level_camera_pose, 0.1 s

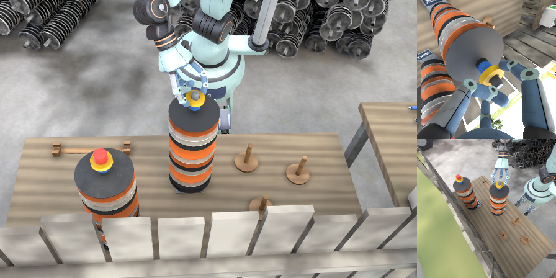R 10 875 799, 44 81 -40, 57 -59 -57, 51, tips 0 28 102, 32 15 148, -33 15 148. Base. Camera 1335, 6 80 59, 100 -7 0
R503719450544581460557441443051t500500500i500500500m500500500 B500500500

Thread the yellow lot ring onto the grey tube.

R503720450544581460557441443036t500500499i489498498m510497498
